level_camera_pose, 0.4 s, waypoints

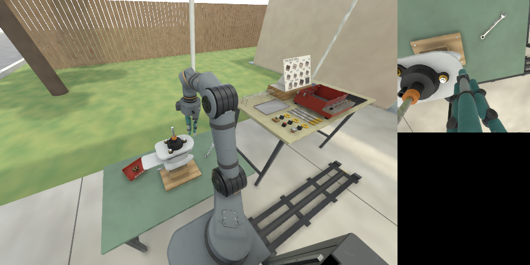R -42 505 575, -1 100 1, 52 -1 86, 20. Base. Camera 864, 0 67 74, 100 0 0
R490626394499600501552499586020 B500500500

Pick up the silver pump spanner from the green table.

R498625401500600501583500555020
